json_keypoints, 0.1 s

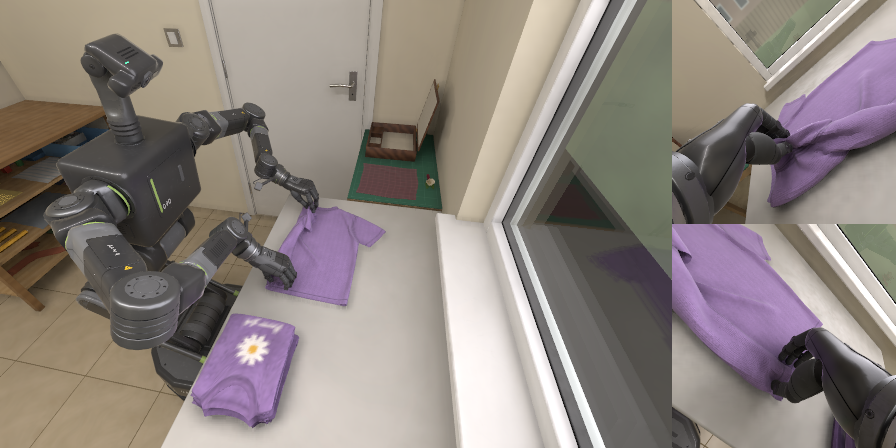R 407 -84 19, 0 -1 -100, 99 17 -1, 34, tips 15 23 125, 21 71 125, 4 72 125, -13 72 121, -27 74 109. L 437 225 51, 43 -9 -90, -88 19 -44, 0, tips 16 -45 124, 23 -56 127, 3 -52 127, -13 -47 122, -28 -48 109. Base. Camera 666 -626 749, -12 74 -66, 99 16 1
{"right": {"points": [407.3, -83.5, 138.6, 380.4, -88.9, 18.8, 433.3, -79.9, 18.5], "thumb": [14.6, 22.7, 124.6], "index": [21.0, 71.3, 125.3], "middle": [4.2, 71.6, 125.4], "ring": [-12.6, 72.2, 121.5], "little": [-27.4, 74.1, 109.4]}, "left": {"points": [385.0, 235.1, 159.0, 427.8, 226.6, 46.7, 445.3, 222.8, 55.5], "thumb": [15.6, -44.6, 124.0], "index": [22.6, -55.9, 127.1], "middle": [2.9, -51.6, 127.4], "ring": [-12.8, -47.4, 122.0], "little": [-27.7, -48.4, 109.1]}, "base": [0.0, 0.0, 0.000]}

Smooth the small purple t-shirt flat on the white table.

{"right": {"points": [407.2, -83.4, 138.7, 381.8, -88.6, 18.9, 432.0, -80.0, 18.6], "thumb": [15.1, 26.2, 124.6], "index": [21.0, 68.9, 125.3], "middle": [4.2, 68.6, 125.4], "ring": [-12.6, 69.7, 121.5], "little": [-27.4, 72.2, 109.4]}, "left": {"points": [384.8, 235.0, 159.1, 427.5, 226.5, 46.8, 445.3, 222.6, 55.7], "thumb": [21.4, -86.6, 96.5], "index": [18.3, -26.1, 112.2], "middle": [5.6, -33.5, 117.1], "ring": [-12.8, -47.3, 122.0]}, "base": [-0.1, 0.1, 0.001]}
